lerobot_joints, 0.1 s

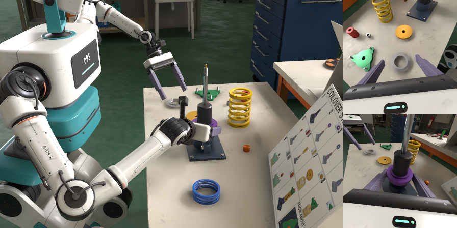R joints 42 31 -49 103 -100 47 -29, 506 52 79, 27 87 -42, 96 -29 0, 89. L joints 50 116 -74 130 -64 31 -39, 353 379 54, 49 -37 -79, -60 -80 0, 112. Torso joints 203. Base. Camera 574 -985 670, -15 87 -46, 99 16 -2
{"right_j1.pos": 42.1, "right_j2.pos": 31.1, "right_j3.pos": -49.1, "right_j4.pos": 102.8, "right_j5.pos": -99.9, "right_j6.pos": 46.6, "right_j7.pos": -29.3, "right_grip.pos": 70, "left_j1.pos": 50.4, "left_j2.pos": 116.2, "left_j3.pos": -73.6, "left_j4.pos": 129.5, "left_j5.pos": -64.0, "left_j6.pos": 30.9, "left_j7.pos": -39.5, "left_grip.pos": 88, "t1.pos": 203.0, "forward.pos": 0.0, "left.pos": 0.0, "turn_left.pos": 0.0}

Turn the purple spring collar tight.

{"right_j1.pos": 44.5, "right_j2.pos": 25.9, "right_j3.pos": -51.1, "right_j4.pos": 98.6, "right_j5.pos": -103.3, "right_j6.pos": 46.3, "right_j7.pos": -27.3, "right_grip.pos": 69, "left_j1.pos": 50.3, "left_j2.pos": 116.1, "left_j3.pos": -73.5, "left_j4.pos": 129.5, "left_j5.pos": -64.1, "left_j6.pos": 30.9, "left_j7.pos": -39.4, "left_grip.pos": 88, "t1.pos": 203.0, "forward.pos": 0.0, "left.pos": 0.0, "turn_left.pos": 0.0}
